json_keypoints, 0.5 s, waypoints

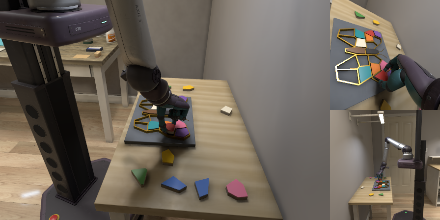R 432 -13 49, 0 0 -100, 36 93 0, 17, tips 15 24 124, 15 67 126, 7 45 62, -10 43 56, -22 42 51. Base. Camera 614 -515 444, -31 78 -54, 93 38 2
{"arm": {"points": [432.8, -12.7, 169.2, 425.7, -30.3, 49.2, 439.3, 4.7, 49.1], "thumb": [14.8, 23.5, 124.3], "index": [15.1, 67.2, 125.5], "middle": [6.7, 44.8, 62.4], "ring": [-10.1, 43.0, 55.5], "little": [-21.7, 41.5, 50.8]}, "base": [0.0, 0.0, 0.000]}

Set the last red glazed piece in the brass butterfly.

{"arm": {"points": [432.6, -12.5, 164.4, 428.0, -23.6, 44.4, 436.6, -1.5, 44.4], "thumb": [14.8, 23.9, 124.4], "index": [15.1, 66.6, 125.5], "middle": [6.7, 44.9, 62.3], "ring": [-10.2, 43.3, 55.3], "little": [-21.3, 41.5, 50.8]}}
